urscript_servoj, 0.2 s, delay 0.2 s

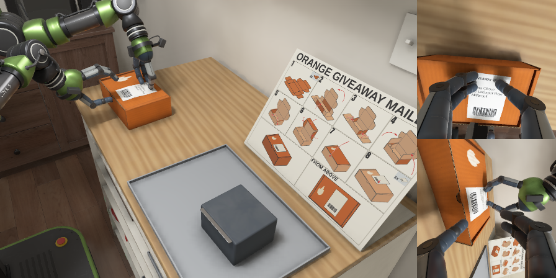R joints -49 -16 117 -22 -80 47, 448 -1 121, 94 4 -34, 34 1 94, 56, tips 0 -41 145, 12 32 146, -12 32 146. L joints -15 19 86 37 -89 110, 576 26 90, 5 0 -100, 3 -100 0, 30, tips 0 24 145, 12 -23 147, -12 -23 147. Torso joints 725. Base. Camera 235 -916 624, 41 67 -62, 85 -52 1
servoj([-0.8612, -0.2718, 2.0358, -0.3793, -1.3987, 0.8206]) # right
rq_move(141) # right
set_thumb([0.000, -0.041, 0.145]) # right
set_index([0.012, 0.032, 0.146]) # right
set_middle([-0.012, 0.032, 0.146]) # right
servoj([-0.2543, 0.3311, 1.4935, 0.6491, -1.5546, 1.9151]) # left
rq_move(195) # left
set_thumb([0.000, 0.024, 0.145]) # left
set_index([0.012, -0.023, 0.147]) # left
set_middle([-0.012, -0.023, 0.147]) # left
set_torso([0.725])
set_base([0.000, 0.000, 0.0000])

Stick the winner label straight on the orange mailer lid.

servoj([-0.8404, -0.4527, 2.2388, -0.3726, -1.4122, 0.7938]) # right
rq_move(153) # right
set_thumb([0.000, -0.034, 0.145]) # right
servoj([-0.2515, 0.3282, 1.4853, 0.6529, -1.5469, 1.9063]) # left
rq_move(190) # left
set_middle([-0.012, -0.027, 0.148]) # left
set_base([0.000, 0.000, 0.0002])
